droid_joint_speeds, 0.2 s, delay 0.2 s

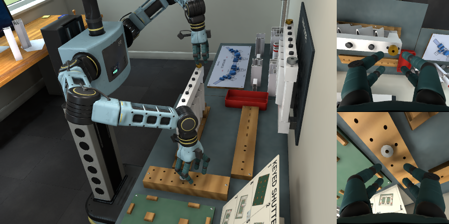R joints 105 57 -123 90 -86 67 155, 521 -345 78, 7 -5 -100, 55 83 0, 44, tips 19 -30 131, 19 30 131, -19 30 131, -19 -30 131. L joints 129 39 -113 105 -65 84 155, 455 141 281, 9 1 -100, -9 100 0, 36, tips 18 26 131, 19 -26 131, -19 -26 131, -19 26 131. Torso joints 655. Base. Camera 733 -1052 834, -30 77 -56, 95 30 -10

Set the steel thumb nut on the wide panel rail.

[-0.01, 0.01, 0.00, 0.01, -0.01, 0.00, 0.01, 0.61, 0.000, 0.000, 0.000, 0.000, 0.000, 0.000, 0.000, 0.000, 0.000, 0.000, 0.000, 0.000, 0.00, 0.00, 0.00, 0.00, 0.00, 0.00, 0.00, 0.68, 0.000, 0.000, 0.000, 0.000, 0.000, 0.000, 0.000, 0.000, 0.000, 0.000, 0.000, 0.000, 0.000, 0.000, 0.000, 0.00]
